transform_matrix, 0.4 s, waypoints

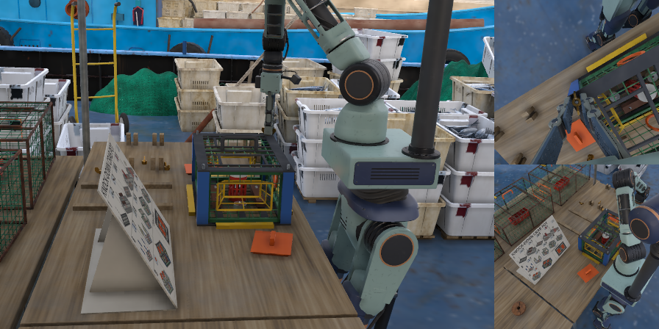R 193 -434 186, 0 0 -100, 27 96 0, 18. Base. Camera 519 1486 681, -13 -94 -31, -99 12 4
matrix: -0.964 0.266 0.003 0.193 0.266 0.964 0.003 -0.434 -0.002 0.004 -1.000 0.186; gripper: 0.018
base: 0.000 0.000 0.000

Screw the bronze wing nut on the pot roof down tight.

matrix: -0.955 0.295 0.002 0.194 0.295 0.955 0.003 -0.433 -0.001 0.004 -1.000 0.186; gripper: 0.000
